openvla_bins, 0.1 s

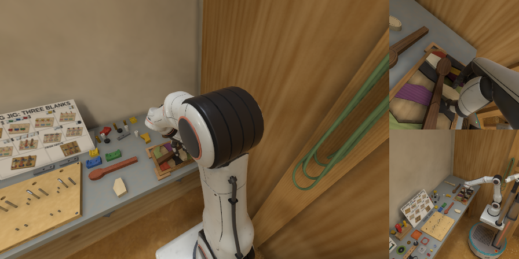R -65 123 820, -11 79 61, 89 -20 42, 19, tips 21 39 176, 22 95 178, 9 64 89, -14 60 79, -31 59 72. Base. Camera 672, 0 -75 -66

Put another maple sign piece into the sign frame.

128 128 128 132 133 123 8 128 128 128 128 128 128 128 128 128 128 128 128 128 128 128 128 128 128
